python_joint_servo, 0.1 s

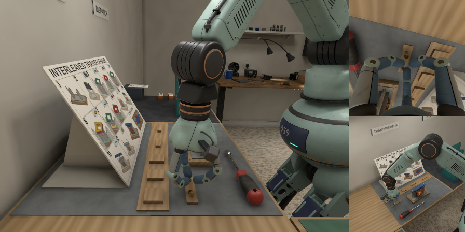R joints -28 46 86 -7 42 55, 481 269 33, 0 -1 -100, 92 -38 0, 12, tips 0 -14 133, 12 7 132, -12 7 132. Torso joints 264. Base. Camera 575 658 311, -13 -94 -31, -99 13 3
arm.servo_j([-0.489, 0.797, 1.498, -0.116, 0.726, 0.964])
arm.gripper.move(0.012)
arm.move_thumb(0.000, -0.014, 0.133)
arm.move_index(0.012, 0.007, 0.132)
arm.move_middle(-0.012, 0.007, 0.132)
torso.move(0.264)
base.move(0.000, 0.000, 0.000)

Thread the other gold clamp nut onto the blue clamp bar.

arm.servo_j([-0.488, 0.810, 1.493, -0.112, 0.719, 0.933])
arm.move_index(0.012, 0.007, 0.133)
arm.move_middle(-0.012, 0.006, 0.132)
